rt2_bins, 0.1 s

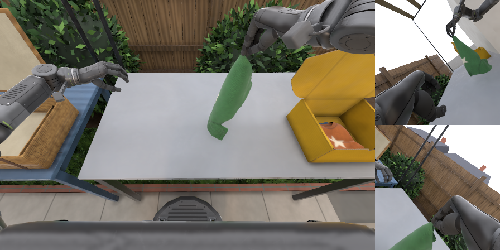R 454 -154 420, 38 20 -90, 81 40 43, 0, tips 12 44 124, 21 47 124, 1 50 126, -13 47 122, -28 49 110. L 547 266 231, 23 -63 -74, -26 70 -67, 42, tips 15 -18 124, 21 -75 126, 4 -75 125, -12 -75 122, -27 -77 110. Base. Head 0 54. Camera 72 1 631, 57 0 -82, 0 -100 0

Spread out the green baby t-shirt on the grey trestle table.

0 124 124 126 126 132 122 255 128 128 128 128 128 128 128 128 128 128 128 128 128 128 128 128 128 128 128 128 128 144 128 128 128 128 128 128 128 128 128 128 128 128 128 128 128 128 128 128 128 128
